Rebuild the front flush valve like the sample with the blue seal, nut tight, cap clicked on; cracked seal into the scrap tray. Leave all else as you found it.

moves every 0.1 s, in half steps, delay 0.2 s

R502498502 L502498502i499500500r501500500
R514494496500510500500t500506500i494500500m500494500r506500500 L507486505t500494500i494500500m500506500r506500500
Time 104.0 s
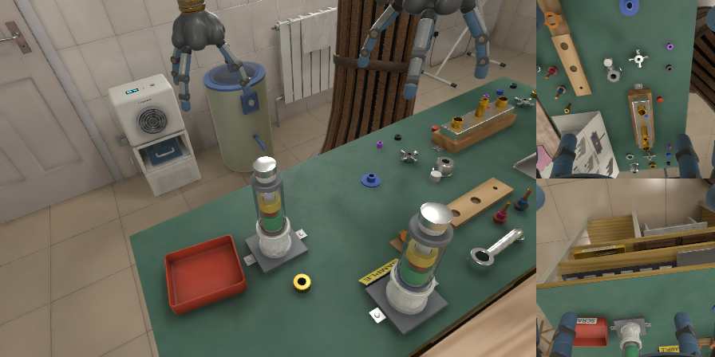C542 R453592450500600501590501457195t500390679i609500679m500609679r391500679e422531550 L570574411500600500410500543195t500610679i610500679m500390679r390500679e670479429

R530488485500526500500t500512500i489500500m500489500r511500500 L513466508t500488500i488500500m500512500r512500500e513500504
R555480474500544500500t500511500i489500500m500489500r511500500 L524440513t500489500i489500500m500511500r511500500e525508506
R576472464500562500500t500508500i489500500m500489500r511500500 L535420515t500492500i489500500m500511500r511500500e537492517
R587466457500572500500t500505500i489500500m500489500r511500500 L541426514t500494500i489500500m500511500r511500500e534480521
R587464457500574500500t500505500i489500500m500489500r511500500 L540450508t500495500i489500500m500511500r511500500e530498514
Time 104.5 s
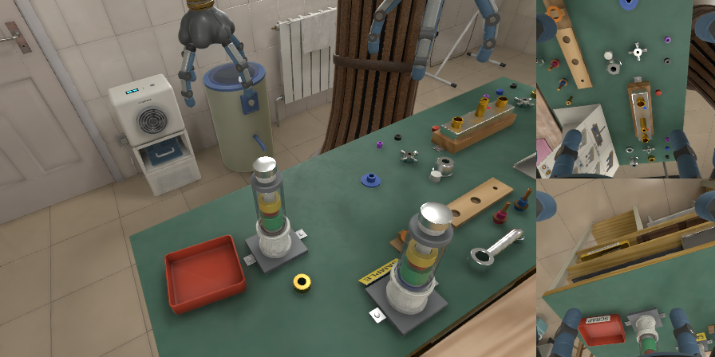C542 R461590446500600501577500436175t500403679i597500679m500597679r403500679e423531545 L573564413500600500410500543175t500598679i597500679m500403679r403500679e674479431

R587464457500574500500t500506500i489500500m500489500r511500500 L528488500502510502500t500494500i489500500m500511500r511500500e523544494
R586464455500574500500t500507500i489500500m500489500r511500500e541480423 L515526492505524503500t500493500i489500500m500511500r511500500e520572483
R584466455500576500500t500508500i489500500m500489500r511500500e540450427 L506544487507540509500t500492500i489500500m500511500r511500500e515578482
R584466455498576498500t500509500i489500500m500489500r511500500e542450431 L502540490508556513500t500491500i489500500m500511500r511500500e516576485
R587466457498574498500t500509500i489500500m500489500r511500500e550470432 L503534493507566517500t500491500i488500500m500511500r512500500e515576490
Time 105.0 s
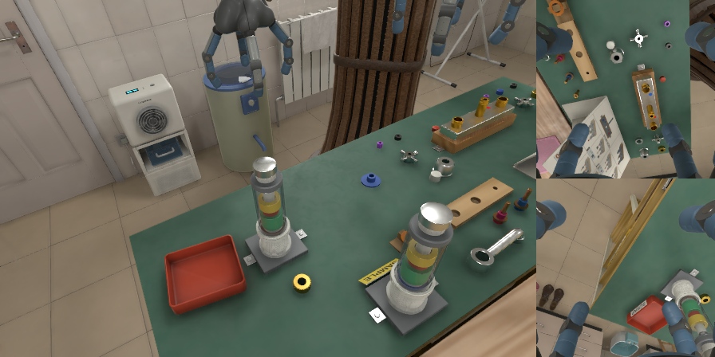C542 R485580433499600501516501401148t500413679i580500679m500580679r420500679e433527524 L580560413497600502416497554148t500587679i580500679m500420679r420500679e684483433

R587468459500574498500t500509500i488500500m500488500r512500500e556484429 L501532496507568519500t500491500i488500500m500512500r512500500e517576493
R585472459500574498500t500509500i488500500m500488500r512500500e559488433 L499534496505568521500t500491500i489500500m500512500r512500500
R585482457498574500500t500509500i488500500m500488500r512500500e563490434 L497534494501566522500t500491500i495500500m500505500r505500500
R572496465498564500500t500510500i488500500m500488500r512500500e555500447 L495534493500566524500t500489500i496500500m500505500r504500500e499544496
R547512477498546498500t500512500i487500500m500487500r513500500e536510468 L497534492500566526500t500489500e506574499
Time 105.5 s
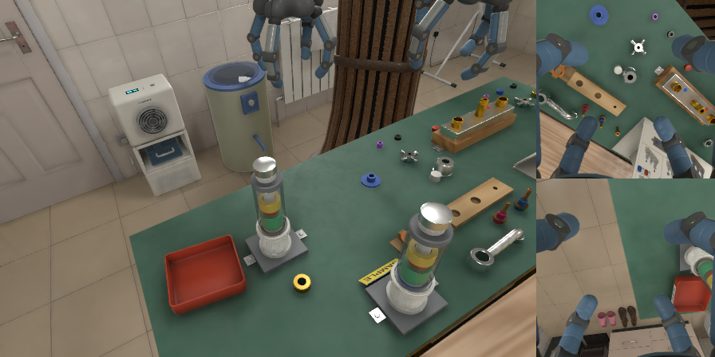C542 R508572420500600501447500415116t500427679i563500679m500563679r437500679e446517505 L580570410485598514465481592116t500573679i563500679m500437679r438500679e690504432

R521518491498526498500t500512500i487500500m500487500r513500500 L495532495498566529500t500492498i485500497m500515497r515500497
R504510501500510498500t500513500i487500500m500487500r513500500 L495534497494564529500t500498500i499500500m500501500r501500500
R499498504t500513499i489500499m500489499r511500499 L495532495492562529500t500499500
Rt500513499i494500499m500494499r506500499 L495534495493562531500i506500501e495570507
Rt500513500i496500500m500496500r504500500 L495536495491562534500e491568507
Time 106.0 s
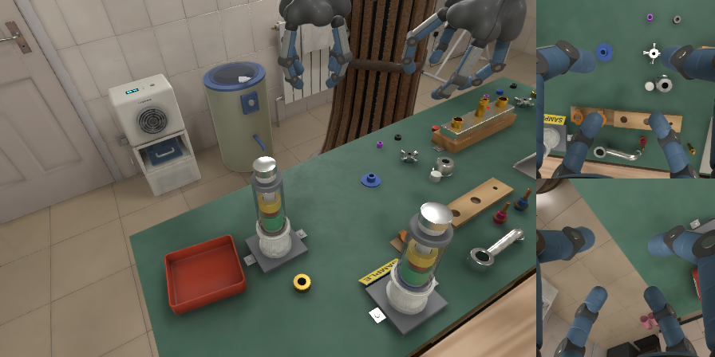C542 R518574414500600500423500436077t500446679i543500679m500543679r457500679e454518497 L579579408473593526531483594097t500561679i556500678m500445678r445500678e692525433

R498500502t500503499i494500498m500494498r506500498 L497536494489560536500e491566509
Rt500512495i478500491m500478491r522500491 L495536495487560536500
Rt500504500i500500501m500500501r500500501 L495532495484558539500
R499498504t500510497i490500496m500490496r510500496 L493532495484556539500
Rt500496503i511500504m500511504r489500504 L495534495482554539500e481554509
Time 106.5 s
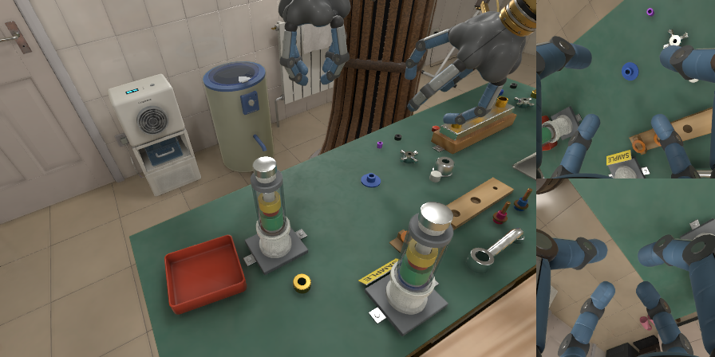C542 R518575414500600500424500435044t500463676i527500674m500527674r473500674e454518497 L577589406461584538579510560100t500560679i560500679m500441679r441500679e692544436

Rt500497502 L493532495482550539500
L495526497485542535500
L496516499489526522500
L498506502495510509500
hold
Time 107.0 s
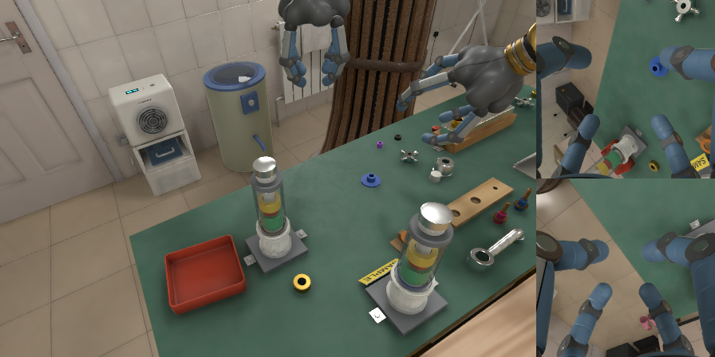C542 R517575415500600500424500435055t500462679i537500678m500537678r463500678e454518497 L576597404452574547587546517100t500560679i560500679m500441679r441500679e688559440

hold
hold
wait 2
R499498506 L499496504
hold
hold
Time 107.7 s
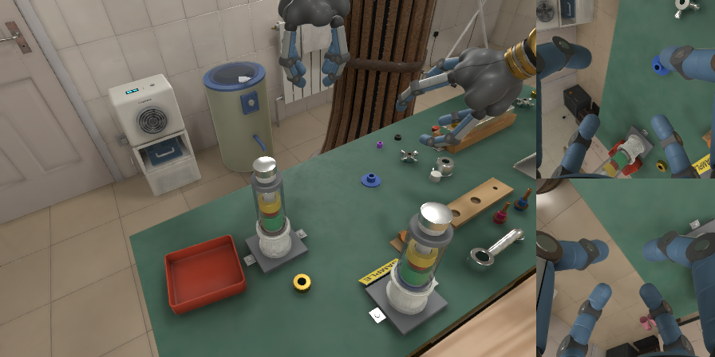C542 R517575415500600500424500435056t500462679i538500679m500537679r463500678e454518497 L576598404451574547587548515100t500560679i560500679m500441679r441500679e687561440

hold
R498498502
B501496502
B503490506
B506484511
B508478515
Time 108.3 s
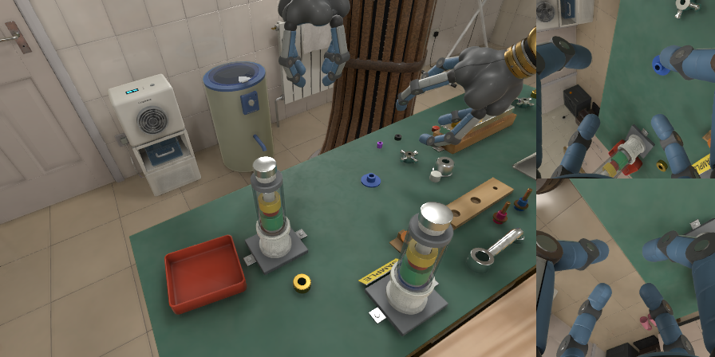C542 R517574415500600500424500435056t500462679i538500679m500537679r463500678e453518498 L576597404451574547587548515100t500560679i560500679m500441679r441500679e687561440

B511472519
B513466523
B515461527
B516456530
B518452533
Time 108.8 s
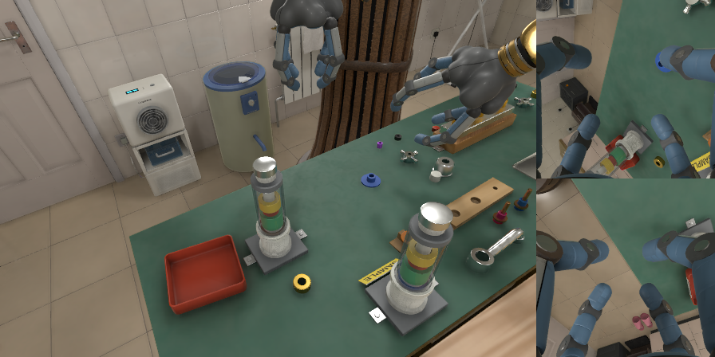C542 R513574411500600500428500431056t500462679i538500679m500537679r463500678e444518490 L572597405449574543586548520100t500560679i560500679m500441679r441500679e681561447

B520447536
B522444539
B523441541
B525438543
B526435544
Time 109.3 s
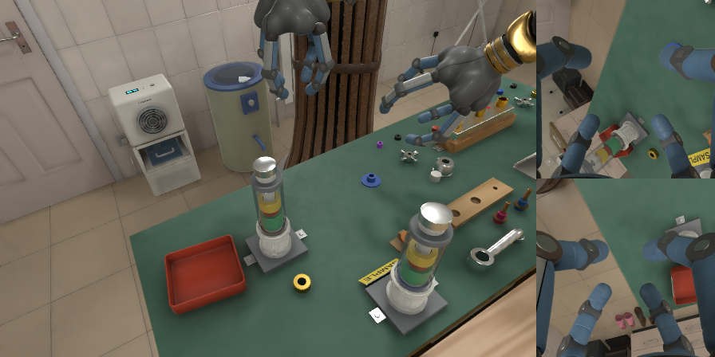C542 R506574404500600500438500422056t500462679i538500679m500537679r463500678e428518473 L565597405443574536582548532100t500560679i560500679m500441679r441500679e668561462

B526434545
L496498503 B526434546
B526433546
B526433546
B526434546
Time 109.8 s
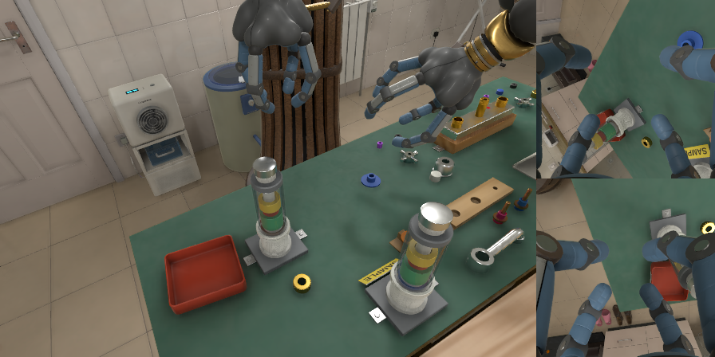C542 R498574392500600500452500412056t500462679i538500679m500537679r463500678e409518447 L556597403438574526576548545100t500560679i560500679m500441679r441500679e648561477

B526436545
B525438543
B523440541
B522443539
B521446537
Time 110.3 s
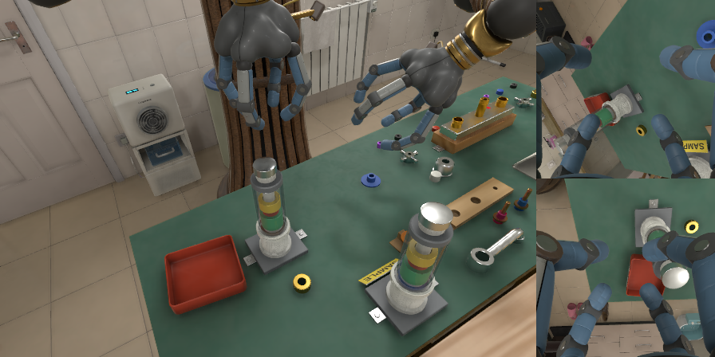C542 R492574380500600500468500405056t500462679i538500679m500537679r463500678e395518418 L547597400434574515567548557100t500560679i560500679m500441679r441500679e625561489

B519450534
B517455531
B515460527
B513465524
B511471520
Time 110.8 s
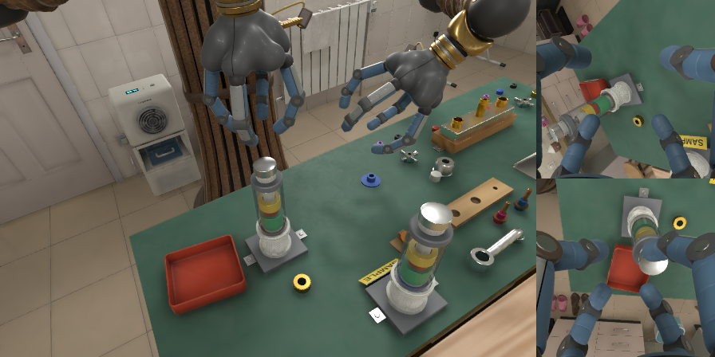C542 R489574369500600500481500402056t500462679i538500679m500537679r463500678e388518394 L541597397433574506558547566100t500560679i560500679m500441679r441500679e606561495

B508477516
B506482512
B504488508
hold
hold
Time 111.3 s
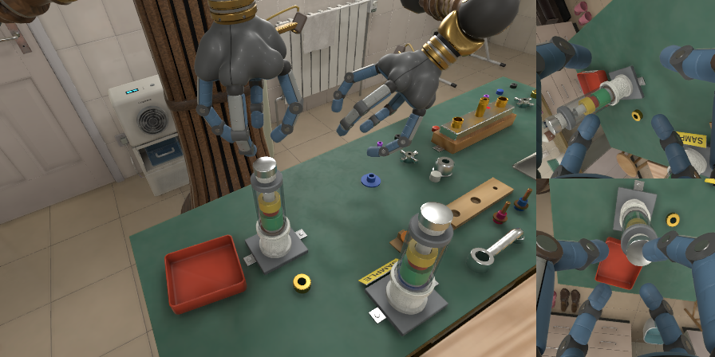C542 R488574363500600500488500401056t500462679i538500679m500537679r463500678e385518381 L537597395433574501553547570100t500560679i560500679m500441679r441500679e595561498

hold
hold
hold
hold
hold
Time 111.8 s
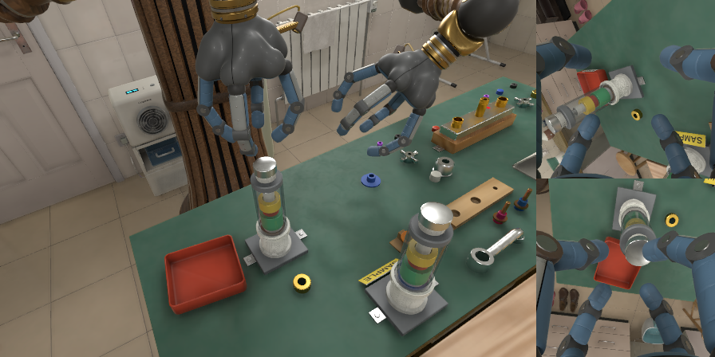C542 R488574363500600500489500401056t500462679i538500679m500537679r463500678e385518380 L538597395433574501553548570100t500560679i560500679m500441679r441500679e595561498

hold
hold
R505518491
R511538480
R511550482
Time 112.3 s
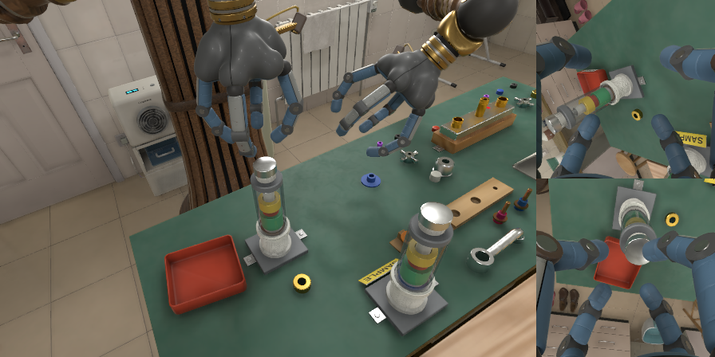C542 R488574363500600500489500401056t500462679i538500679m500537679r463500678e385518380 L537597395433574501553548570100t500560679i560500679m500441679r441500679e594561498

R506548489
R499538496
R496522501e506510501
R496512503e506504501
R498508502e506506501
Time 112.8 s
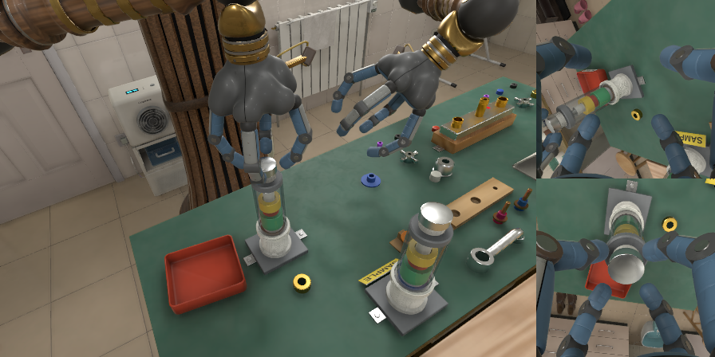C542 R490586359500600501489501401056t500462679i538500679m500537679r463500678e388525380 L537598395433574501553548570100t500560679i560500679m500441679r441500679e594561498

Re504502499
hold
hold
hold
hold
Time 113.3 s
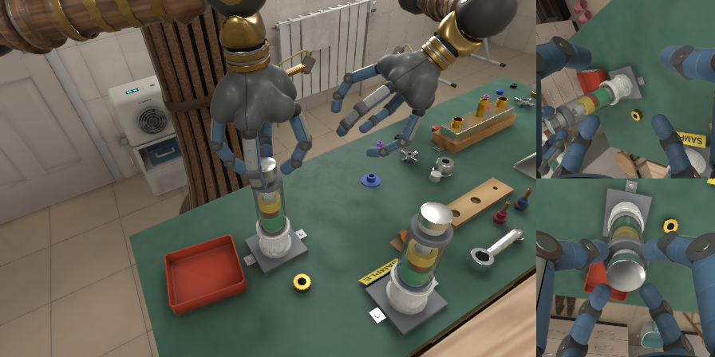C542 R490589359500600500489500401056t500462679i538500679m500537679r463500678e388525380 L537598395433574501553548570100t500560679i560500679m500441679r441500679e595562498

hold
Rt500505500i495500500m500495500r505500500
R496500501t500511500i490500500m500490500r510500500
Rt500512500i489500500m500489500r511500500
R496498503t500503498i495500498m500495498r505500498
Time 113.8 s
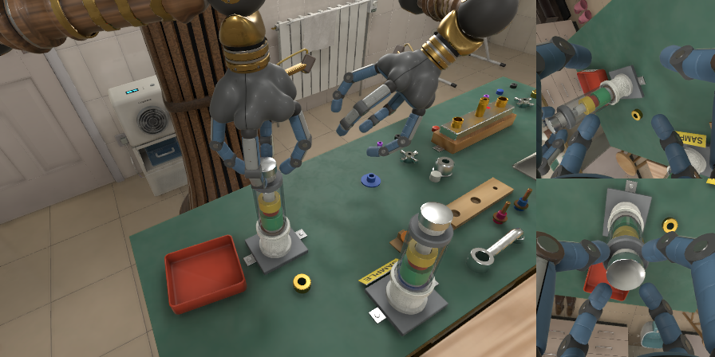C542 R490589359500600500489500401050t500465679i535500679m500535679r465500679e387525380 L537597395433574501553548570100t500560679i560500679m500441679r441500679e595561498

Rt500512493i482500490m500483491r517500491
Rt500523486i467499479m500469480r531500480
Rt500529482i459499472m500461473r538500473
Ri461499473m501463474r537500474
R496492501t500527483i462498474m502464475r536501475
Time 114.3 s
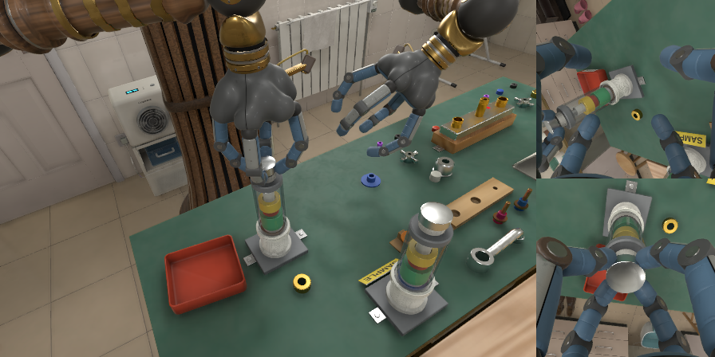C542 R490589359500600500489500401032t500473677i527501677m499525676r475500676e387525380 L537597395433574501553548570100t500560679i560500679m500441679r441500679e595561498

R496484501
R496474503i462497474
R496464503
R493460507
R486462516
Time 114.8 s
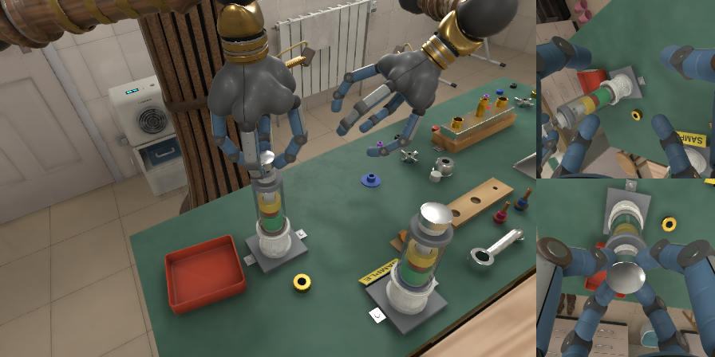C542 R490585359500600500489500401032t500474677i527501676m499525676r475499676e387524380 L537597395433574501553548570100t500560679i560500679m500441679r441500679e595561498

R468484531500502500500
R449518550500504500500e449514499
R438550560500504500500
R440568558500504500500
R447580552502504500500i462496474m503464476r536502475
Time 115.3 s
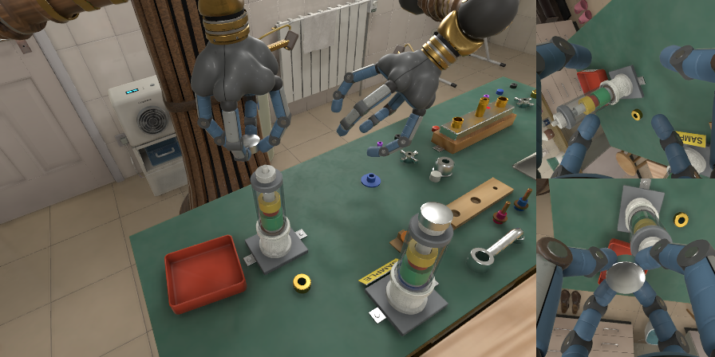C542 R483583367500600499487499401032t500474677i527501676m499525676r475499676e380522380 L537597395433574501553548570100t500560679i560500679m500441679r441500679e595561498

R454588545502504502500e461558512
R461594538502504502500e466554513
R467596533500506500500e470554515
R470600529e474558516
R473600524500504500500e480558517
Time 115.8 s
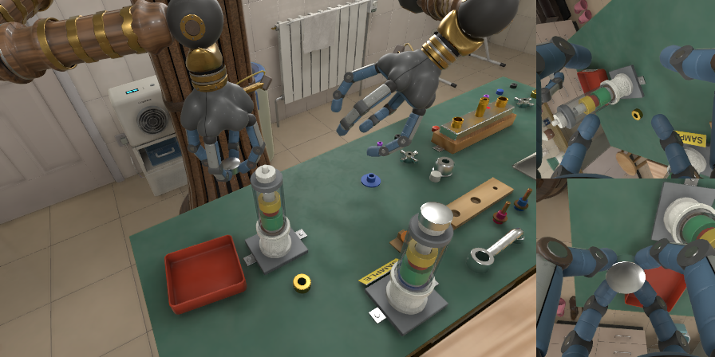C542 R470607379500600500483500402032t500474677i527501676m499525676r475500676e366536382 L537597395433574501553548570100t500560679i560500679m500441679r441500679e594561498

R479602519502504500500e487558518
R486600514500504500500i462495474m503464476e493556519
R491588509500504500500e500548516
R495568505e502536512
R496544503500502498500e501526510
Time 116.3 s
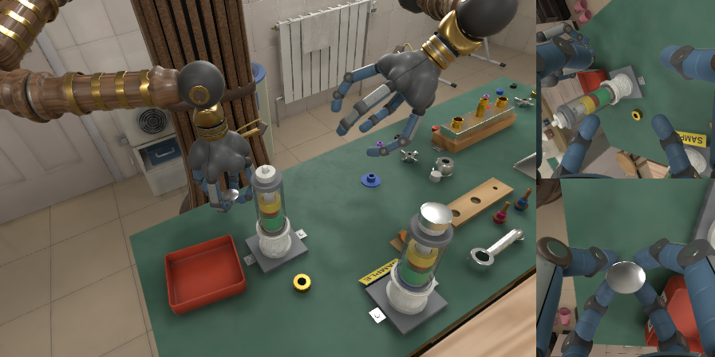C542 R465635385499600500479500402032t500474677i527500677m500525676r475500676e361552387 L537597395433574501553548570100t500560679i560500679m500441679r441500679e594561498

R498528502e503514506
R496518503e505510503
R496510501
R498504500
hold
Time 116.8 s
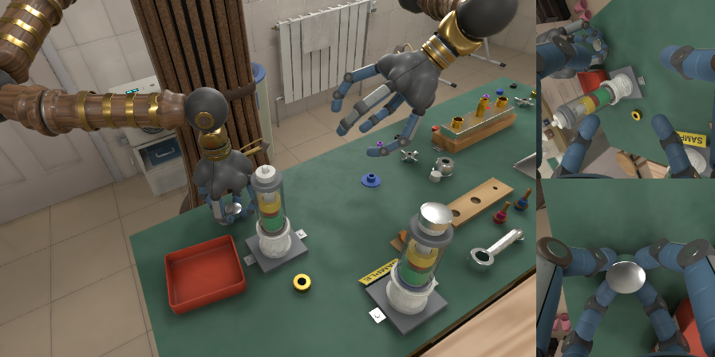C542 R465645385500600500477500403032t500474677i527500677m500525676r475500676e361558390 L537597395433574501553548570100t500560679i560500679m500441679r441500679e594561498

hold
R498500500t500521488i469497481m502472483r528501483
Rt500507496i489498495m501490495r510500495
Rt500499500i501500500m500501500r499500500
Rt500499500
Rt500499500i501500500m500501500r499500500
Rt500498500i501500500m500501500r499500500
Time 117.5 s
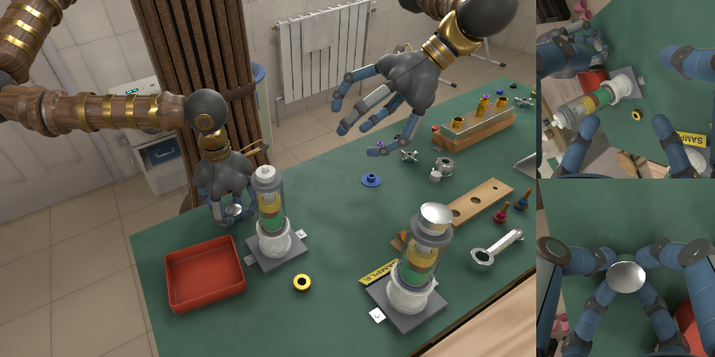C542 R465646385500600500477500403035t500472677i528500677m500527677r474500676e361559390 L537597395433574501553548570100t500560679i560500679m500441679r441500679e594561498

Rt500498500i502499500
Rt500498500
R498496502m500501499r499500499
R498476502
R498450500498502500500m500502500r498500500
R498422500500518500500t500499500i501500500m500503501r497500501e500468488
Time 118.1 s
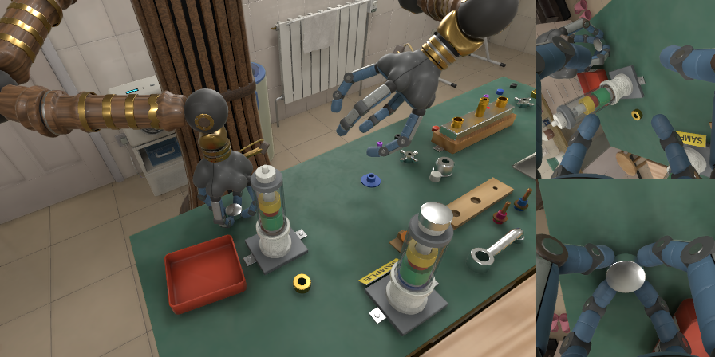C542 R465645385500600500477500403039t500470677i531500677m500528676r472500676e361559390 L537597395433574501553548570100t500560679i560500679m500441679r441500679e594561498

R500402498500534500500t500499501i501500501e502466488
R503394495500542502500t500498501i502500501m500503502r497500502e508464487
R507394491500546502500t500497501i503500501m500503502r497500502e514464486
R514394486502546500500m500503502r497500502e520462485
R517394481502546500500t500498501i502500501e528460484
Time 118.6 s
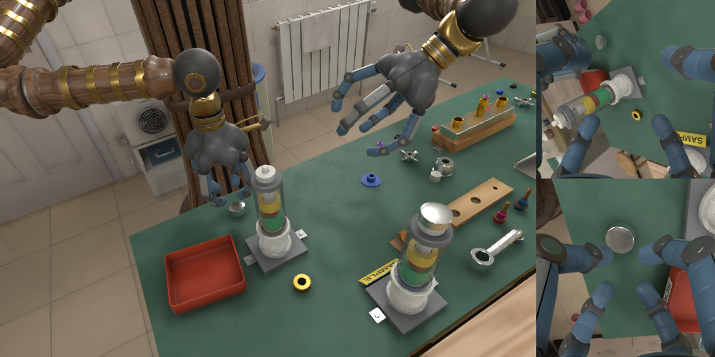C542 R466624384500600499457500410044t500468678i532500678m500531677r469500677e361551387 L537597395433574501553548570100t500560679i560500679m500441679r441500679e594561498

R523398476500546502500e536456483
R528402472500546500500r499500500e542452484
R537406464500546500500
R540412458500546500500
R549424450500546500500
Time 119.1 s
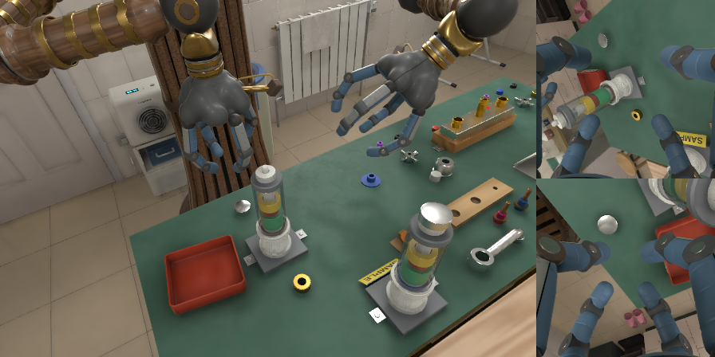C542 R472596378500600500423500437050t500465679i535500679m500534679r466500679e367539383 L537597395433574501553548570100t500560679i560500679m500441679r441500679e594561498

R556440443500546500500e568454492
R556476443500544500500e572474497
R551510446498540500500e563500503
R531538467498530500500e539514504
R510548488498520498500
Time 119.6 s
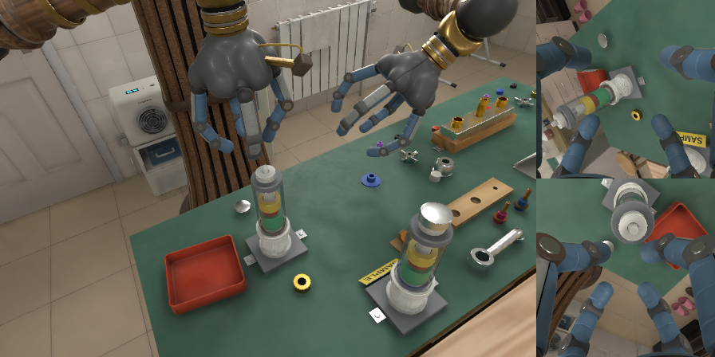C542 R486579364500600501403500476050t500465679i535500679m500534679r465500679e384528380 L537597395433574501553548570100t500560679i560500679m500441679r441500679e594561498

R498540498
R494526501
R496516503
R498510502
R498504502
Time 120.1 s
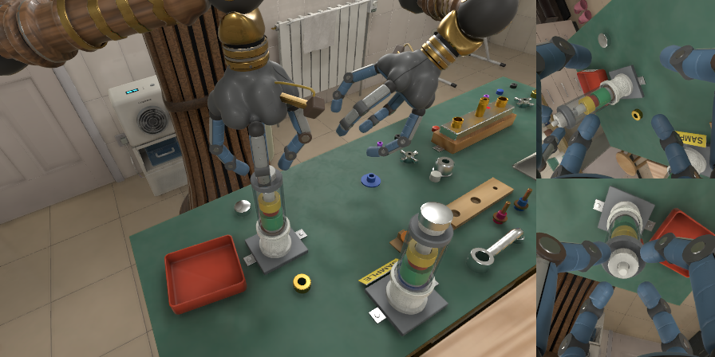C542 R490588359500600500400500492050t500465679i535500679m500534679r465500679e388533381 L537597395433574501553548570100t500560679i560500679m500441679r441500679e594561498

hold
hold
hold
hold
Rt500503500i497500500m500497500r502500500
Rt500505500i495500500m500495500r505500500
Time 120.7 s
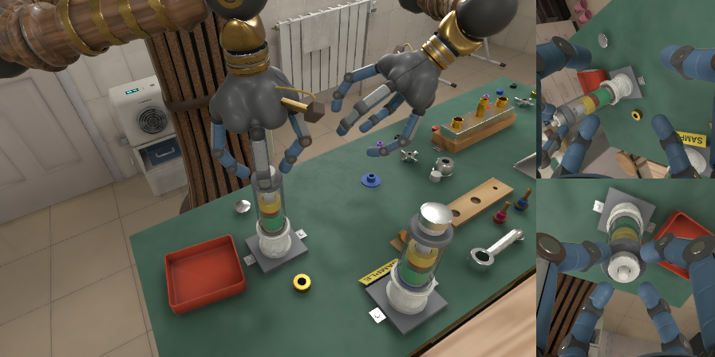C542 R490590359500600500400500492050t500465679i535500679m500534679r465500679e388534381 L537597395433574501553548570100t500560679i560500679m500441679r441500679e594561498

Rt500505500i495500500
Rt500507497i489500496m500489496r511500496
Rt500501500i499500500m500499500r501500500
R498506502i501500501r499500501
R498512502500502500500
hold
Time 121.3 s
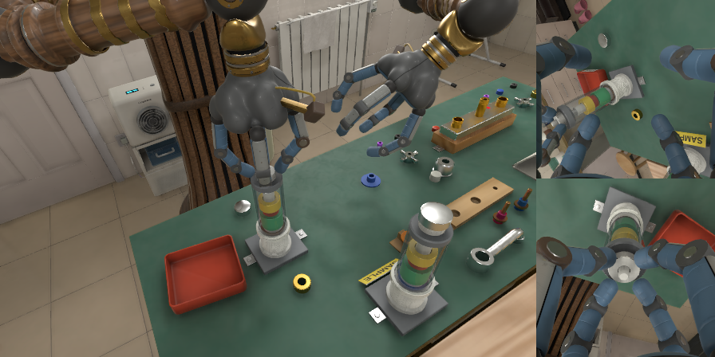C542 R490590359500600500400500492033t500473677i526500677m500525677r474500677e388534381 L537597395433574501553548570100t500560679i560500679m500441679r441500679e594561498

hold
Rt500503500i498500500m501498500r502500500
Rt500505500i495500500m501496500r505500500
Rt500505500m500495500
Rt500503499i495500498m500495498r505500498
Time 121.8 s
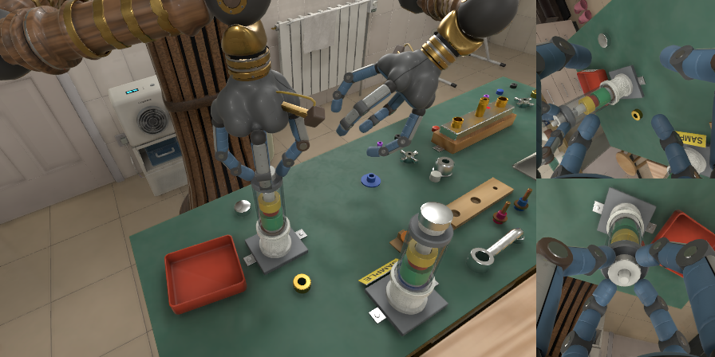C542 R491591359500600500400500493036t500472679i528500679m500528679r472500679e389534381 L537597395433574501553548570100t500560679i560500679m500441679r441500679e594561498

Rt500509495i487500493m500487493r514500493
Rt500515491i479500487m500479487r522500487
R496500503500498500500t500516491i478500487m500478487r523500486
R496498503500492500500
R496498503500484500500
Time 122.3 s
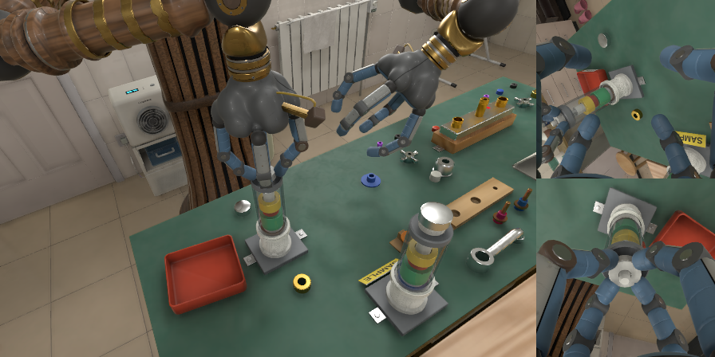C542 R491592359500600500400500492027t500476678i523500677m500523677r476500678e388535381 L537597395433574501553548570100t500560679i560500679m500441679r441500679e594561498

R496498503500470500500
R496498503498452500500m500479488e504482497
R496498503498432500500e503454493
R496498503500416500500e505458495
R496498501500408500500
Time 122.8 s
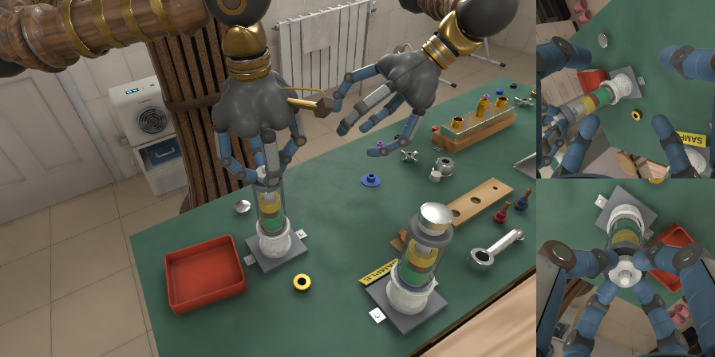C542 R491592359500600500407500463027t500477677i523500677m500523677r477500677e388533381 L537597395433574501553548570100t500560679i560500679m500441679r441500679e594561498

R494498501500406500500e508492499
R494498503500406500500
R496498503498408500500e506490499
R496498503498408500500
R494498503500408500500e504492499
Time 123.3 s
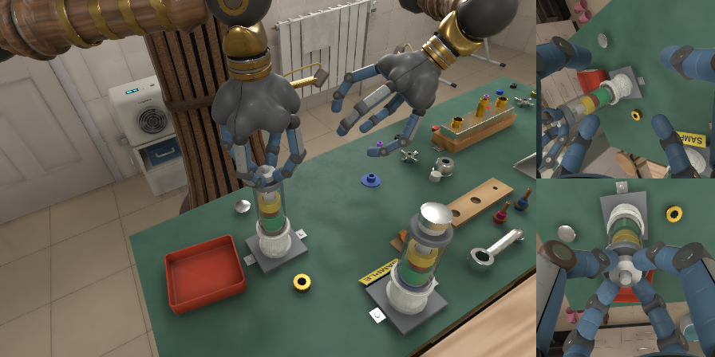C542 R491592359500600500468500405027t500477677i523500677m500523677r477500677e388527380 L538597395433574501553548570100t500560679i560500679m500441679r441500679e594561498

R494498501500408500500
R494498501500406500500
R494498501500406500500i478499487r521498488e506496501
R494498501498408500500
R494498501498408500500e504490499
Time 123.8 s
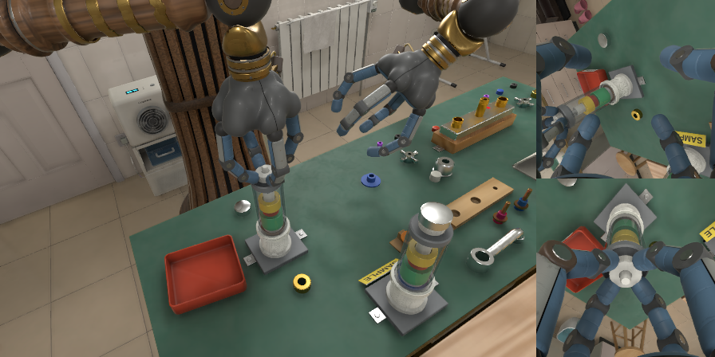C542 R491592359500600500554500416027t500477677i523500677m500523677r477501677e387525380 L538597395433574501553548570100t500560679i560500679m500441679r441500679e595561498

R494498501500408500500
R494496501500408500500
R494498501500408500500e508498501
R494498501498408500500
R494498501498408500500e508496501
